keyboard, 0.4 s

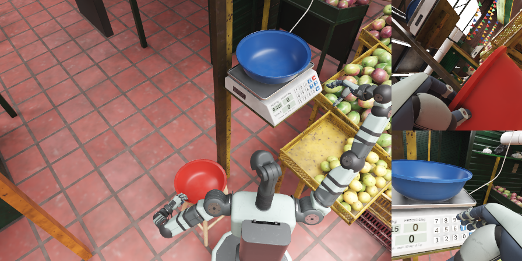R 493 984 902, -67 74 9, 0 -12 99, 81, tips 13 -10 103, 18 89 104, 3 90 105, -11 90 102. L -202 1776 825, 60 58 55, -42 82 -39, 0, tips 14 -33 103, 17 -44 105, 5 -43 104, -10 -42 102. Camera 2349, -6 79 60, 100 8 0

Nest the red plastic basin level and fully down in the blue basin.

L> r16 index 0 1 -1
